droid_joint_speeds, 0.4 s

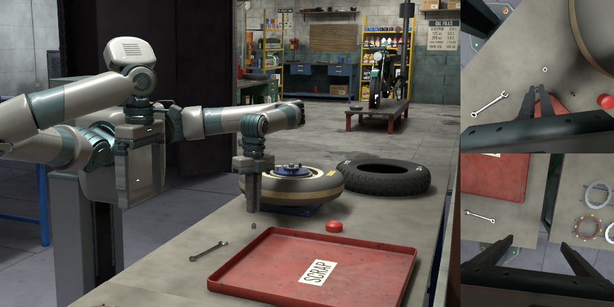R joints 157 76 -128 122 -64 106 -136, 392 -447 1010, 0 0 -100, 0 -100 0, 128. L joints 96 27 -89 123 -83 90 62, 461 66 844, 0 0 -100, 57 82 0, 12. Torso joints 541. Base. Camera 1063 -1474 1354, -40 90 -20, 91 40 0

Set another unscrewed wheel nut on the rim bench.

[0.00, 0.00, 0.00, 0.00, 0.00, 0.00, 0.00, 0.00, -0.17, -0.01, -0.11, -0.01, -0.22, -0.07, -0.26, 1.00, 0.000, 0.000, 0.000, 0.000]
